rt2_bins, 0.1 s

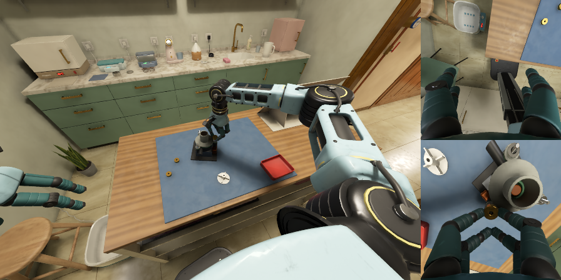R 527 -296 117, 1 0 -100, 95 32 1, 18, tips 19 -17 130, 19 17 131, -19 7 127, -19 -5 127. L 352 213 296, 0 0 -100, 0 -100 0, 112, tips 19 66 131, 19 -66 131, -19 -66 131, -19 66 131. Base. Head -28 47. Camera 125 -38 584, 60 -33 -73, -47 -88 0

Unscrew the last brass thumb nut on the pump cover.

0 127 128 128 128 128 121 245 128 123 130 128 135 131 128 130 129 128 126 129 128 128 128 128 128 128 0 128 128 128 128 128 128 128 128 128 128 128 128 128 128 128 128 128
